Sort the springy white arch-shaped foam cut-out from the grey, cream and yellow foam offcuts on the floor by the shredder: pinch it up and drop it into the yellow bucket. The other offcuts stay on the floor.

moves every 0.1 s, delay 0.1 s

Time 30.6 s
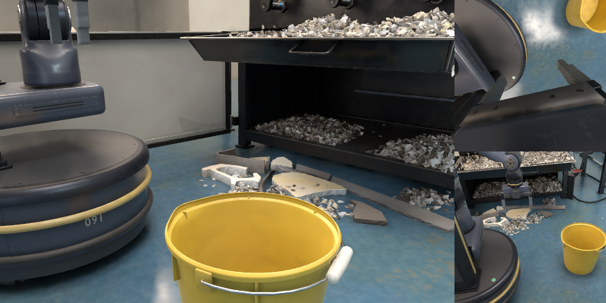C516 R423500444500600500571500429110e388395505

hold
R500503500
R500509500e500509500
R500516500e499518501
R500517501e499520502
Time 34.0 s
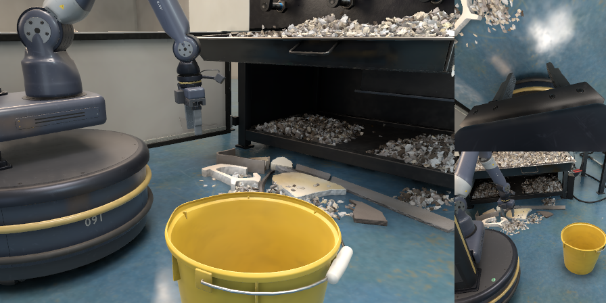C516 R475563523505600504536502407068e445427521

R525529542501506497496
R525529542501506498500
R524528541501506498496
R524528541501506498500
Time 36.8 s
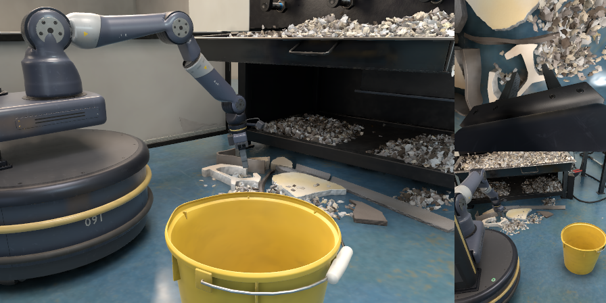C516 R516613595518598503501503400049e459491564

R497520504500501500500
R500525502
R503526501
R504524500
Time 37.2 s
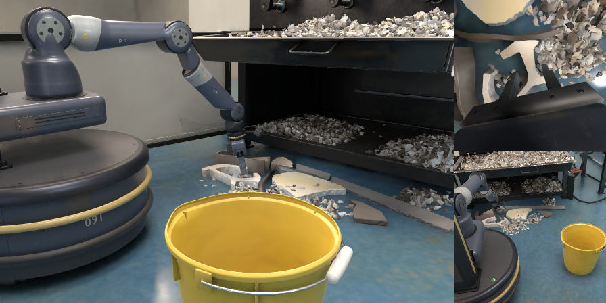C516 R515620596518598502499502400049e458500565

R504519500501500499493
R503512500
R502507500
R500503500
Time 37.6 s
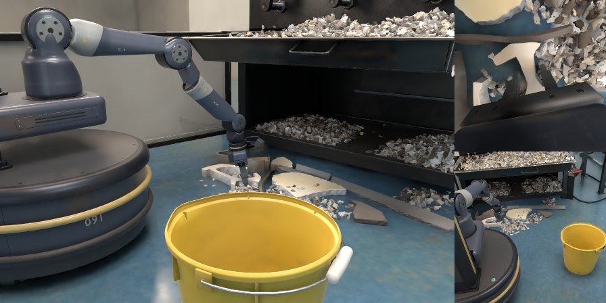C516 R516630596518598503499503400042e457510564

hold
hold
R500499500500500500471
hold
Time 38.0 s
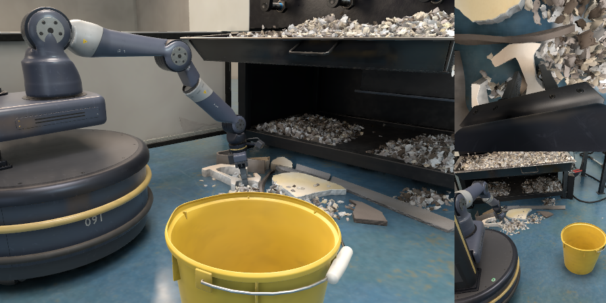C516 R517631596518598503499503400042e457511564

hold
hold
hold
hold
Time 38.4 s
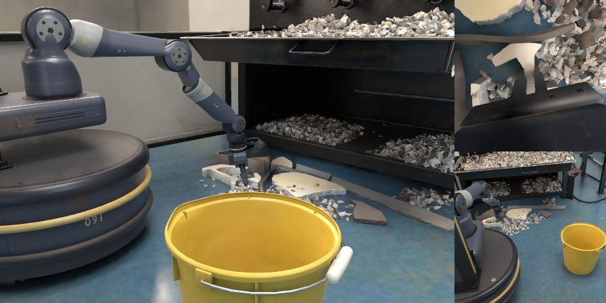C516 R517631596518598503499503400016e457512564

R500499500
R500494500
R499487499
R498476498
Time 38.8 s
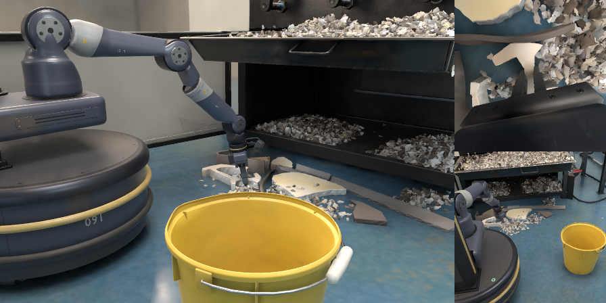C516 R516631596518598503499503400015e457511564

R496469496
R495465494
R493468492
R494475493
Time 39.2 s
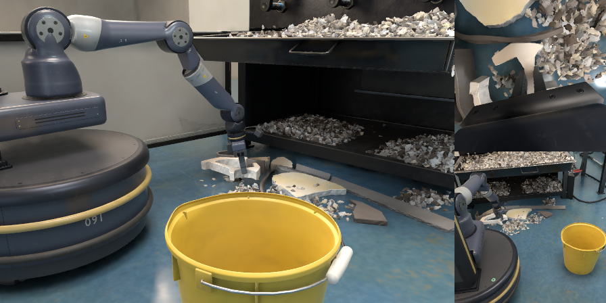C516 R515619594519598503499503400015e459495564

R495484495
R497493497
hold
hold
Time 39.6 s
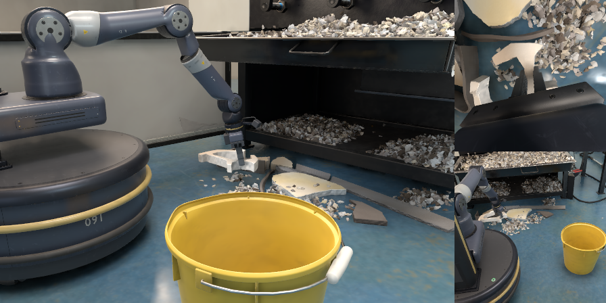C516 R513611592519598503499503400015e459486564

hold
hold
R501496494499501500500
R501491486
R502486476498500499500
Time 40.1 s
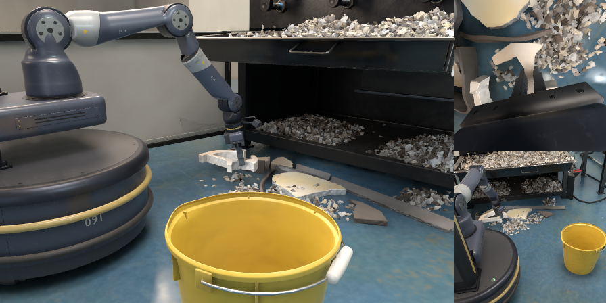C516 R513610590518598502499502400015e459485564

R503482467496500499500
R505478460495501498500
R505476454495502498500
R504474451495501498500
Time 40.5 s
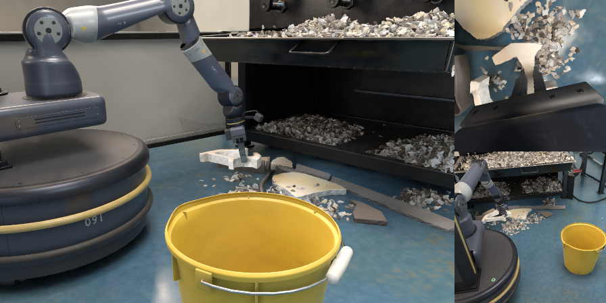C516 R514602575521598496498497400015e461476558

R504474451495501498500
R505474451495501498500
R505474450494502498500
R504474451494502499500
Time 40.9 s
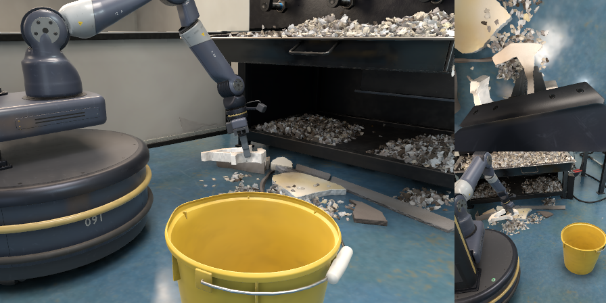C516 R516591553523597489496490401015e462463547

R504474452495501498500
R504473450495501498500
R503474451494502498500
R504474451494502498500
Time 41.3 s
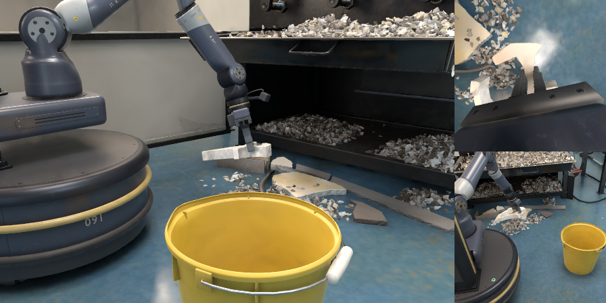C516 R518582535525595482494483402015e462453535

R504473450494502498500
R503473450495502498500
R503474451495502497500
R503473450494502497500
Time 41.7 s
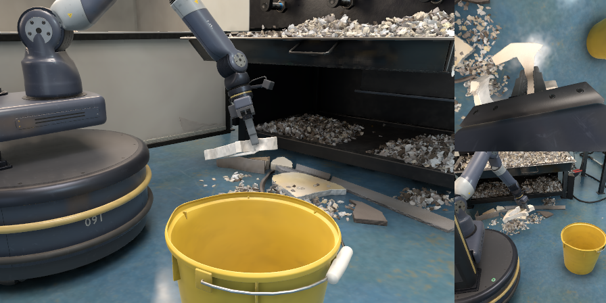C516 R519569511528592473490475404015e459445524

R502473452494501497500
R502473451494501498500
R502473451495502498500
R502473451495503497500
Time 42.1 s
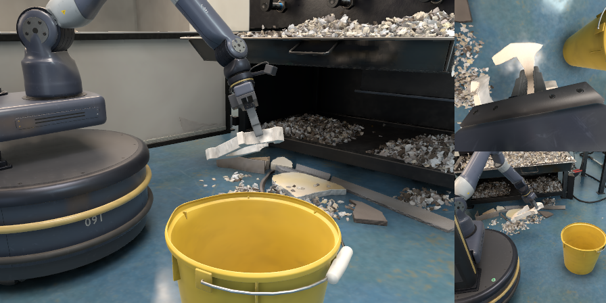C516 R520558489530589465487467406015e454438514

R502472450494502497500
R502473451494502497500
R501473450494502497500
R501473450495502497500
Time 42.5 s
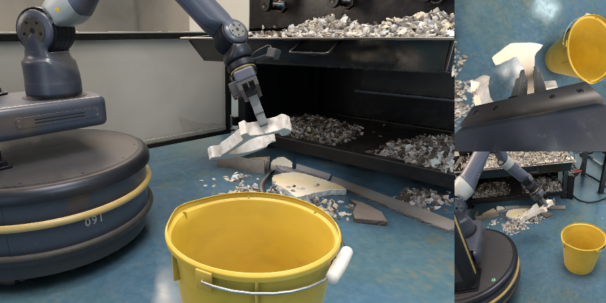C516 R521548471533585458483462409015e449433504

R501474451495503497500
R501474450494503496500
R500474450494503496500
R500475449494503497500
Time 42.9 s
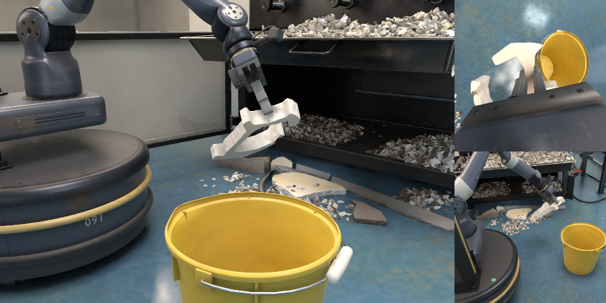C516 R521537449535580451478456413015e445430496

R500476449494503497500
R500478448494503496500
R500480448494503496500
R499482446493503496500
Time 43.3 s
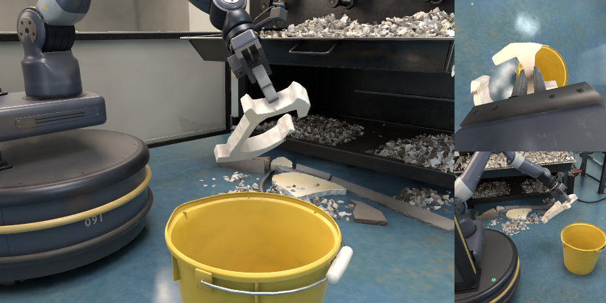C516 R521526424537573442471449419015e441430488

R498485447493503496500
R498489446493504496500
R498495446493504496500
R497505446493505495500
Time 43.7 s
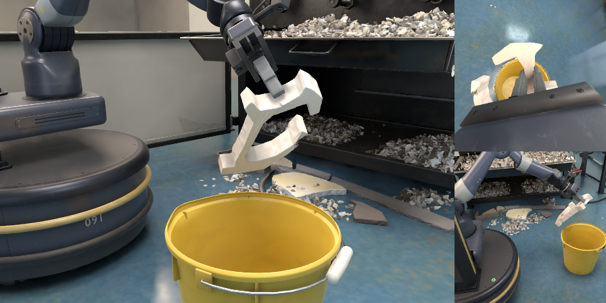C516 R521520401537564433464443426015e441434479

R496516451493505495500
R495529458493505496500
R494538469494504496500
R494545481495504497500
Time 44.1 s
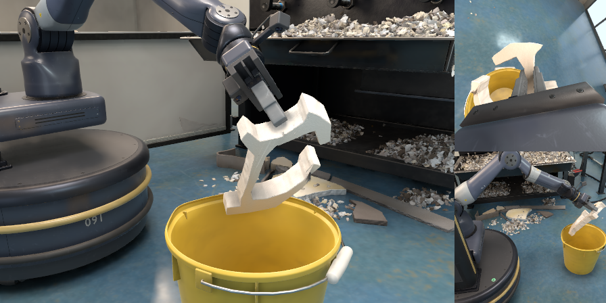C516 R519530381536555425456439434015e443446468

R494547491496503497500
R494545498497503498500
R495536501497502498500
R496527503498501499500
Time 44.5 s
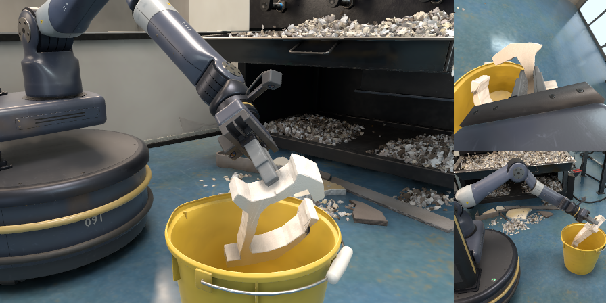C516 R516549377534550420451437439015e448461462

R496519503
R499508502
hold
hold
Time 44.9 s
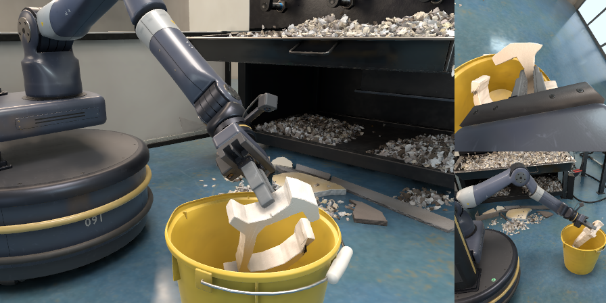C516 R515556378534549420450437441015e450467462

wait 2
R499500501500500500531
hold
R500499500
hold
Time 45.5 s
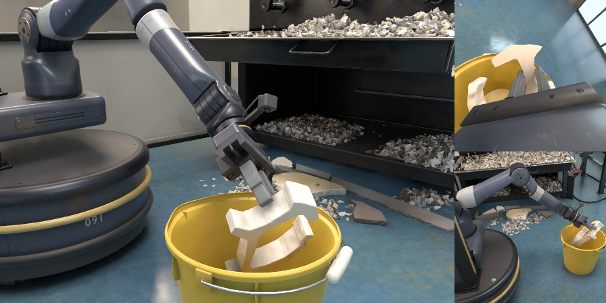C516 R515556378534549420450437440029e450467462

hold
hold
R500499500500500500540
R500499501501500500540
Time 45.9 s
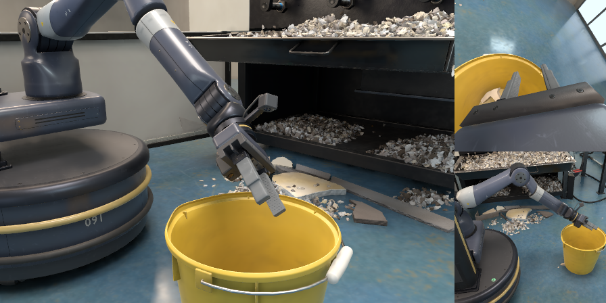C516 R515556378534549420450437440046e450467462

R499500501502500501540
R499500501504500502540
R499500500505500503540
R499499500506500503532
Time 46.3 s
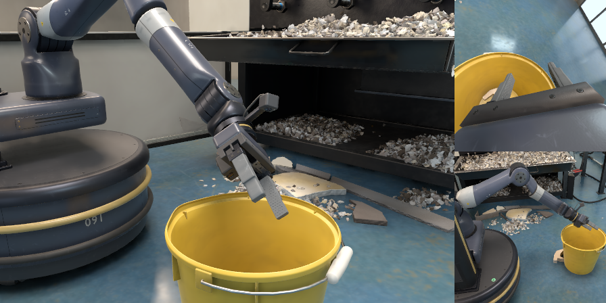C516 R515557378533552421451438438078e449466461

R499498501507500503500
R499496502508500504500
R499496502508500504500
R499495502508500503500
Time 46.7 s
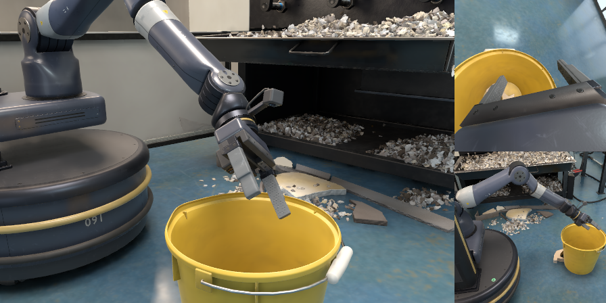C516 R515556378530562427454443432110e448464461

R499492503508500503500
R498485505509500503500
R497479507509500504500
R496468511508500503500
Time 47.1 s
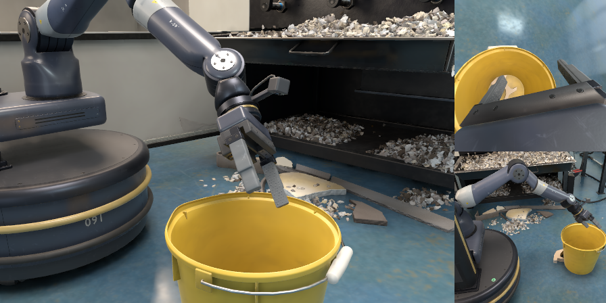C516 R515553379527570434456448427110e447460461

R496461513507500502500
R495461512
R495469510502501501500
R497478508
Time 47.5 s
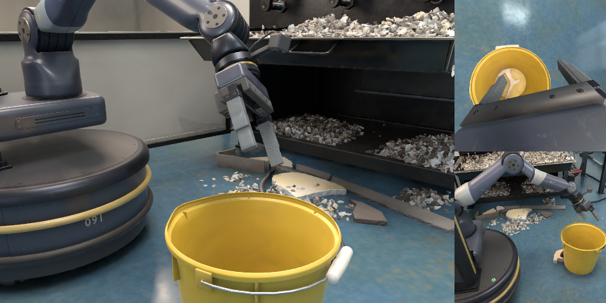C516 R513539384525578442458455421110e443449465

R498485505
R499493502
hold
R500499501
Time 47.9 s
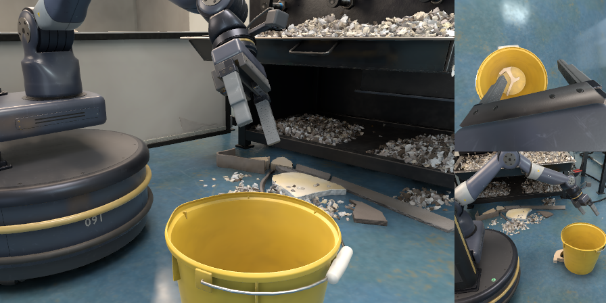C516 R512531386524579443458456421110e441444467

hold
hold
hold
hold
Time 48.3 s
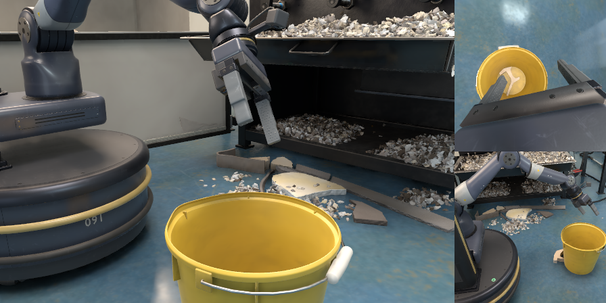C516 R512531387524579443458456421110e441444467

hold
hold
hold
hold
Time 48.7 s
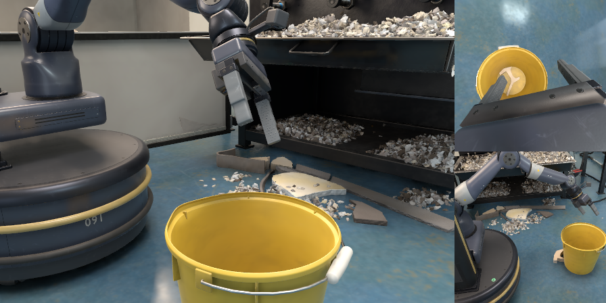C516 R512531387524579443458456421110e441444467

done
